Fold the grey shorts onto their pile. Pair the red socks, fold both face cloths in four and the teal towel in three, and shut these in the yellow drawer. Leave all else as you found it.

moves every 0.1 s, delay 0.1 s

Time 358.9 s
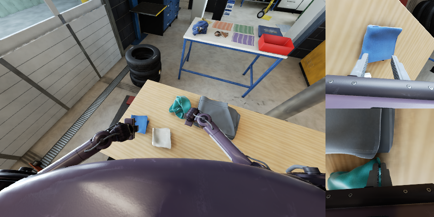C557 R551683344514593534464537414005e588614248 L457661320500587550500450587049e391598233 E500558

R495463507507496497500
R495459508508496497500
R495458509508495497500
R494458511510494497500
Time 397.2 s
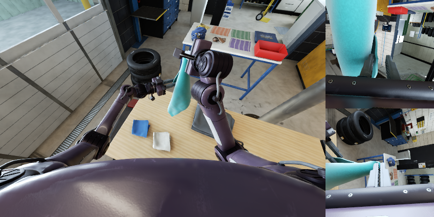C558 R528567363485541590519412543002e568613269 L521619374593503537463500593010e434610276 E500558

L501499496
hold
hold
hold
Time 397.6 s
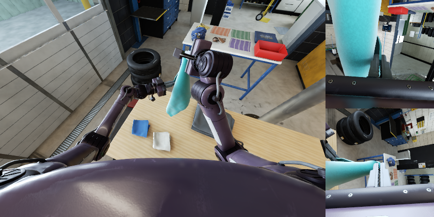C558 R528567363485541590519412543002e568613269 L522619374593503537463500593003e434610276 E500558

hold
hold
hold
hold
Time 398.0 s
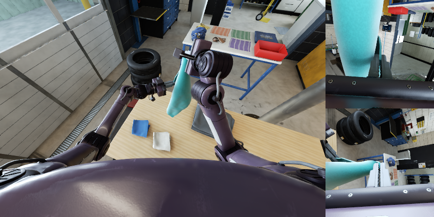C558 R528567363485541590519412543002e568613269 L522619374593503537463500593003e434610276 E500558

hold
hold
hold
hold
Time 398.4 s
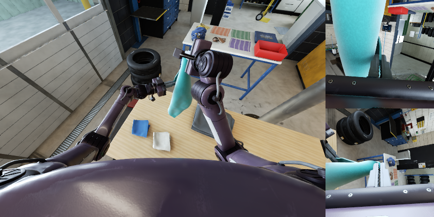C558 R528567363485541590519412543002e568613269 L522619374593503537463500593003e434610276 E500558

hold
hold
hold
hold
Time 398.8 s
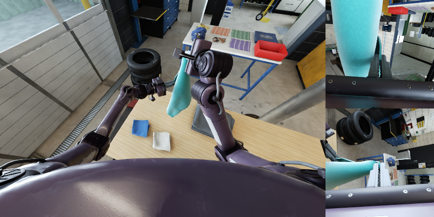C558 R528567363485541590519412543002e568613269 L522619374593503537463500593003e434610276 E500558

hold
hold
hold
hold
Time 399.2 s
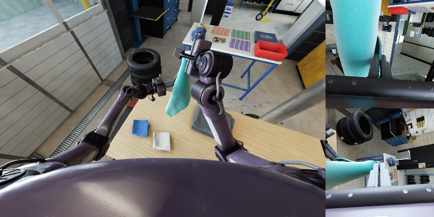C558 R528567363485541590519412543002e568613269 L522619374593503537463500593003e434610276 E500558

hold
hold
hold
hold
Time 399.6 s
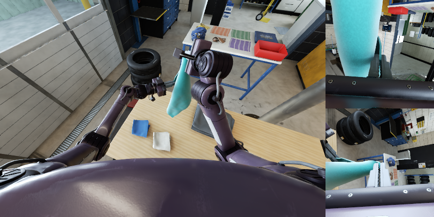C558 R528567363485541590519412543002e568613269 L522619374593503537463500593003e434610276 E500558

hold
hold
hold
hold
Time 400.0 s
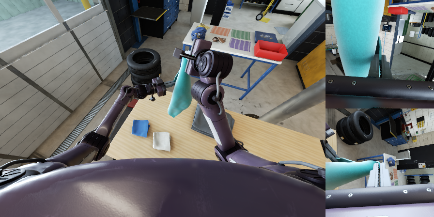C558 R528567363485541590519412543002e568613269 L522619374593503537463500593003e434610276 E500558

hold
hold
hold
hold
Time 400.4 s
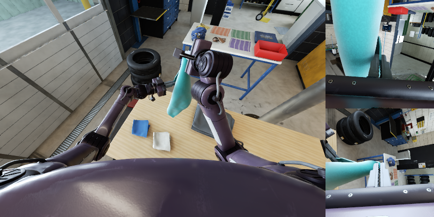C558 R528567363485541590519412543002e568613269 L522619374593503537463500593003e434610276 E500558

hold
hold
hold
hold
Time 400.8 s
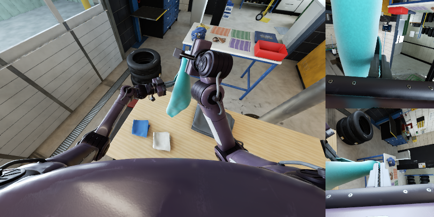C558 R528567363485541590519412543002e568613269 L522619374593503537463500593003e434610276 E500558

hold
hold
hold
Re495502496
hold
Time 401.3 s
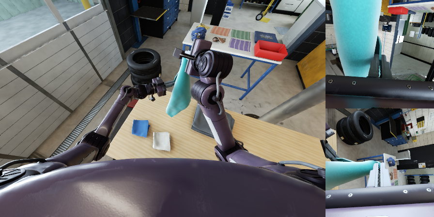C558 R528567363485541590519412543002e568614269 L522619374593503537463500593003e434610276 E500558

Re495503494
hold
R500499499501499499500 L498499499500500501500
R500499499502497496500 L496498499501499502500
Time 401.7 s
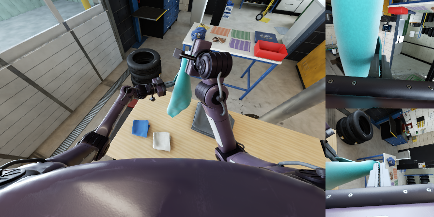C558 R528567363484540590518411543002e567615267 L521620374593504537463500593003e434610276 E500558

R500500500504495492500 L492497500503498504500
R501500501506493489500 L490497500505498505500
R501500501507492487500e476508483 L489496500505498505500
R500500501507492486500 L488496500505497506500
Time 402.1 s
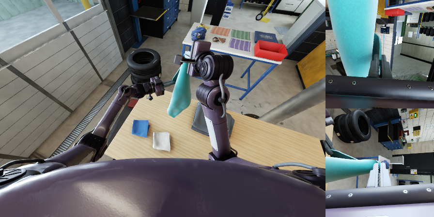C558 R528568364481536591499407537002e560618260 L518618374591508540460492591003e431610274 E500558

R501500501507491486500 L488496501505497506500
R501500501507491486500e470502488 L489496501505498506500
R500501501508492486500 L488495500506498506500
R501501502508493486500 L489495500506497506500
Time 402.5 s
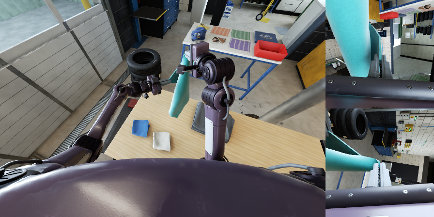C558 R529568366477531592475406525002e550619255 L512617375589513545458481589003e427610272 E500558

R502500501508493486500 L489495500505497506500
R502500501508493485500 L490493500505497506500e496500497
R501500501507493485500 L490493500505497506500
R502500501507493486500 L490494499505497506500
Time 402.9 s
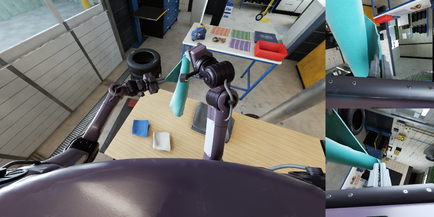C557 R529569367472525593450414508002e547619253 L507614376585518550456469584003e424610270 E500558

R501500501508493486500e507501504 L490494500506497506500
R501500500508494485500 L490493500506498506500
R502499500508495485500 L490492499505498506500
R502499501508495485500 L491492499505497506500
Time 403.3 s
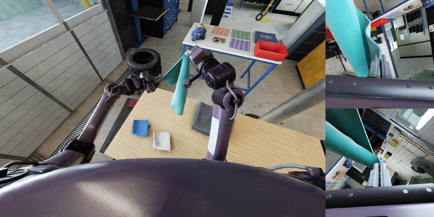C558 R529569368470521593434425495002e552619254 L503611376581521554456460581003e420610268 E500558

R501500500508495485500 L491492499505497506500
R501500500508495485500 L491492498505497506500
R500500500507495485500 L490492498506497506500
R501499499507495484500 L490491498506497506500
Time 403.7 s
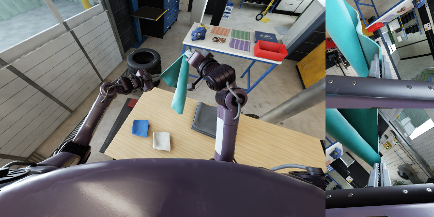C557 R530569369467518593419444482002e561619254 L498608376577524560457450575003e417609266 E500558

R501499499507496484500 L491490498505497506500
R501499499507497484500 L491491498505497507500
R501499499507497484500 L492491497506498506500
R500499499507496484500 L492490497506498506500
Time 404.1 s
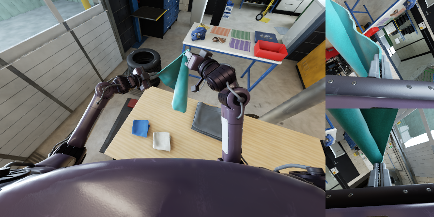C557 R530569369466517593409471472002e570618255 L494604375571526565460439568003e413608265 E500558

R500499499507496484500 L491490497505497506500
R500499498507497484500 L491489497505497506500
R500499498506497484500 L492489497506497506500
R501499498506497483500 L492489497506497506500
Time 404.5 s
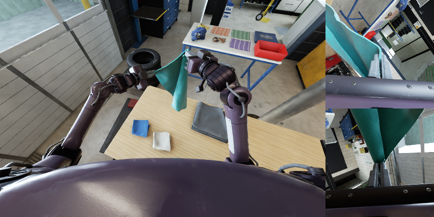C557 R530569369466516592406494466002e577617256 L490600375566527570462431562003e410607263 E500558

R500500499506497483500 L492489496505497506500
R500499499506497484500 L492489496505498507500
R501499499507497484500 L493488497505498506500
R500499498507497484500 L493488497506497506500
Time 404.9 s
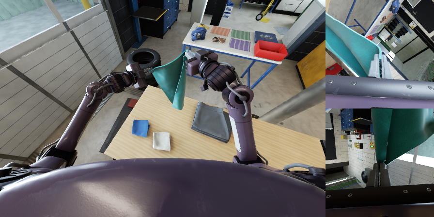C557 R530569369465516592410522463002e585614257 L487595374561527574467423555003e407606262 E500558

R500499498506497484500 L493488496506497506500
R500499498506497484500 L493488496505497506500
R500499498506497484500 L493488497505497506500
R501499499506497483500 L493488497506497506500
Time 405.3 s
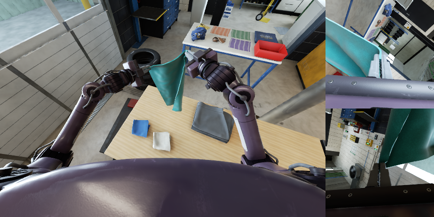C557 R530569369465516592420546462002e591611258 L483591373555527579472416547003e405605261 E500558

R500499499506497483500 L494487497506497506500
R500499499507497484500 L495487496505498507500
R500499498507497484500 L494487496505497507500
R500499498506497484500 L494487496506497506500
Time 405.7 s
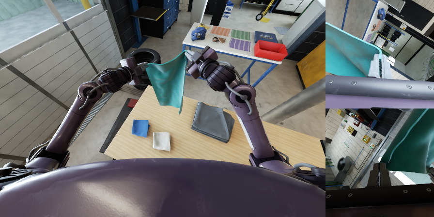C557 R530569369465516592437569464002e597607259 L481585372549525584479410539003e402603261 E500558

R500499498506497484500 L495487496506498506500
R501500498506497483500 L495487496505497506500
R501499499506497483500 L496486496505497506500
R500499499506497484500 L497486496506497506500
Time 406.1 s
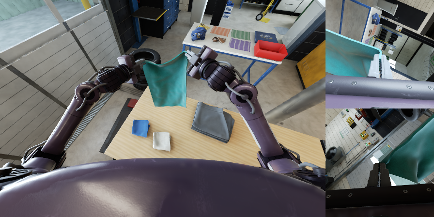C557 R530569369465517592461587469002e603602260 L478579371542522588487406530003e400602261 E500558

R500499499507497484500 L497486496506497506500
R500499498507497484500 L496486496505497506500
R500499498506497484500 L496486496505498506500
R500499498506497484500 L497486496506498506500
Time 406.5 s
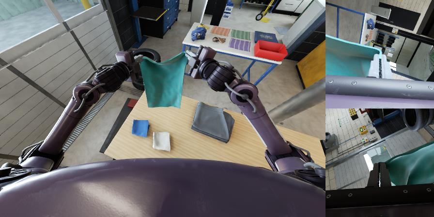C557 R530569369465517592482595476002e607598261 L477574370538520591494403524003e399600262 E500558

R500499499506498485500 L498487496505498506500
R500499499504498489500 L498489497504498504500
R500500498503499493500 L499493498503498503500
R500500498
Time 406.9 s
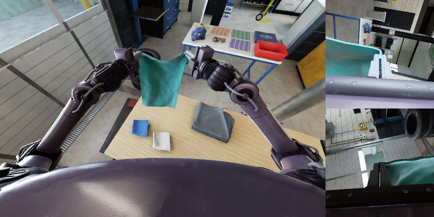C557 R530569369466516592499598482002e609595262 L476570369533517593500402518003e398599262 E500558

hold
hold
hold
hold
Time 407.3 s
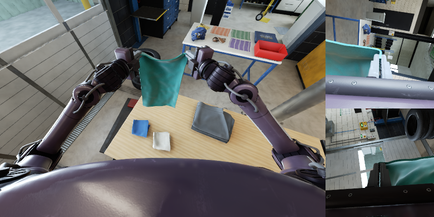C557 R530569369466516593500598483002e610595261 L476570369533517593500402517003e398599262 E500558

hold
hold
hold
hold
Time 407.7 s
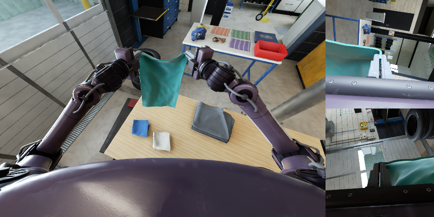C557 R530569369466516593500598483002e609595261 L476570369533517593500402517003e398599262 E500558

hold
hold
hold
hold
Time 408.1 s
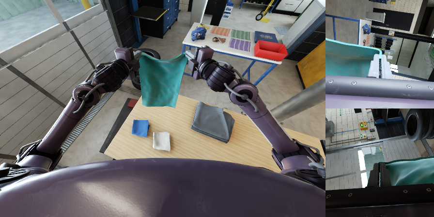C557 R530569369466516593500598483002e610595261 L476570369533517593500402517003e398599262 E500558

hold
hold
hold
hold
hold
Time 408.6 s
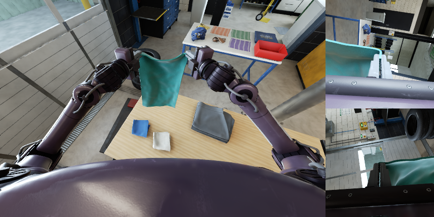C557 R530569369466516593500598483002e609595261 L476570369533517593500402517003e398599262 E500558

hold
hold
hold
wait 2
B496500498
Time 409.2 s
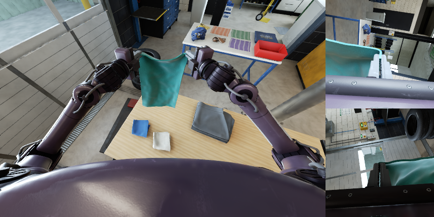C557 R530569369466516593500598483002e610595261 L476570369533517593500402517003e398599262 E500558

B489499495
B480499490
B471498486
B463498482
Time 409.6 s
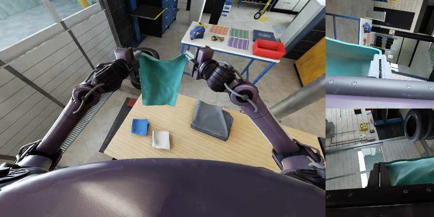C558 R530570368466517592500598482002e611595256 L476570368533517593500402518003e399599259 E500558

L500497495 B456498479
B450498476
B445497474
B440497471
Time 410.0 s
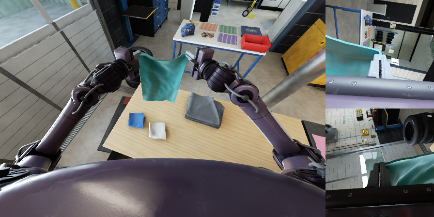C558 R530569368466516593500598483002e610595256 L476569368533516593500402517003e399599260 E500558

B437497469
B434498468
B432498467
B431497466
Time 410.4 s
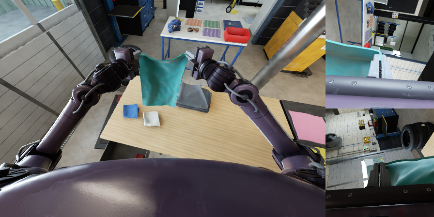C558 R530569368466516593500598483002e610595255 L476569368533516593500402517003e398599259 E500558

B432497467
B434498468
B437498469
B441497471
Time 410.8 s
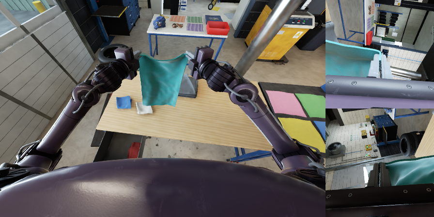C557 R530569369466516593500598483002e610595257 L476569369533516593500402517003e399599261 E500558

B446497474
B451498477
B458498480
B465498483
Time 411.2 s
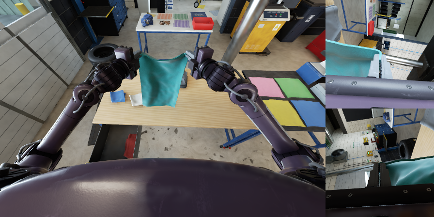C557 R530569369466516593500598483002e609595260 L476569369533516593500402517003e398599262 E500558

B473498487
B481499491
B490499495
hold
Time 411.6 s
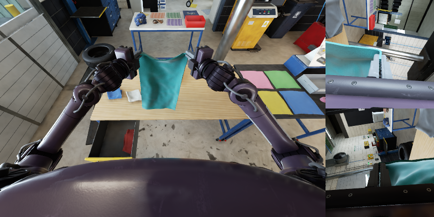C557 R530569370466516593500598483002e609595263 L476569370533516593500401517003e398599264 E500558

hold
hold
hold
hold
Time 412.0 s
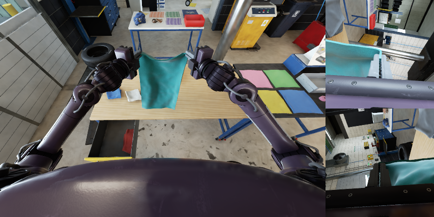C558 R530570369466517592500598482002e610595261 L476570369533517593500402518003e398599262 E500558

hold
hold
hold
hold
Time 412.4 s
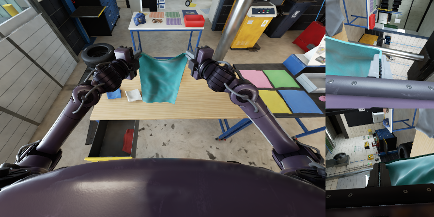C557 R530569369466516593500598483002e609595262 L476569369533516593500401517003e398599263 E500558

hold
hold
R501503488499500500500 L500503488499500500500
R502508478497500500500 L500508478497500500500
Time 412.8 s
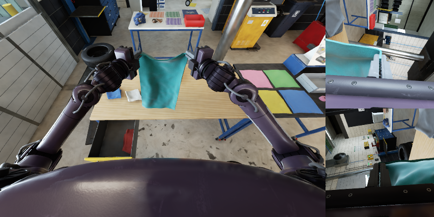C558 R530570368466517592500598482002e610595260 L476570368533517593500402518003e398599261 E500558

R503515469495500500500 L500515469495500500500
R504521465494500500500 L500522465493501500500
R504527468493500500500 L500527468492501500500
R504530475492500500500 L500531475492500500500
